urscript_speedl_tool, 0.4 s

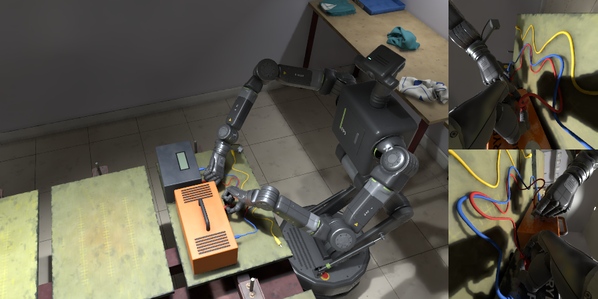R -74 1239 971, -69 69 -20, 28 0 -96, 2, tips 21 35 107, 19 57 107, 6 45 62, -10 43 56, -22 42 50. L 11 1238 847, -66 72 -21, 30 0 -95, 2, tips 17 -35 106, 19 -58 108, 6 -45 63, -10 -43 55, -22 -42 51. Base. Camera 1286, 1 73 68, 100 -1 0

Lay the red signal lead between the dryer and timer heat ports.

speedl(in_tool([-0.003, 0.003, 0.003, 0.00, 0.00, 0.00]), a=5) # right
rq_move(255) # right
set_thumb([0.000, 0.000, 0.000]) # right
set_index([0.000, 0.000, 0.000]) # right
set_middle([0.000, 0.000, 0.000]) # right
set_ring([0.000, 0.000, 0.000]) # right
set_little([0.000, 0.000, 0.000]) # right
speedl(in_tool([-0.003, 0.001, 0.001, 0.00, 0.00, 0.00]), a=5) # left
rq_move(255) # left
set_thumb([0.000, 0.000, 0.000]) # left
set_index([0.000, 0.000, 0.000]) # left
set_middle([0.000, 0.000, 0.000]) # left
set_ring([0.000, 0.000, 0.000]) # left
set_little([0.000, 0.000, 0.000]) # left
set_base([0.000, 0.000, 0.000])
